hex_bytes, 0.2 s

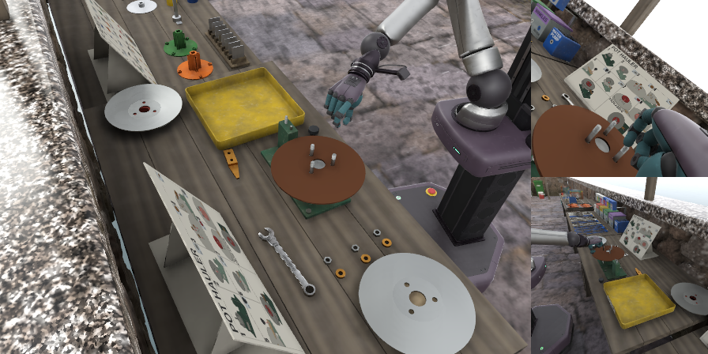R 202 732 862, -25 89 -38, -49 -46 -74, 29, tips 16 16 107, 16 77 108, 6 43 74, -10 41 66, -21 39 59. Base. Camera 1674, 1 73 68, 100 -1 0

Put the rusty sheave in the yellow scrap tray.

7FF7E4832800800800B17800800800800800800800800800800800800800800800800800800
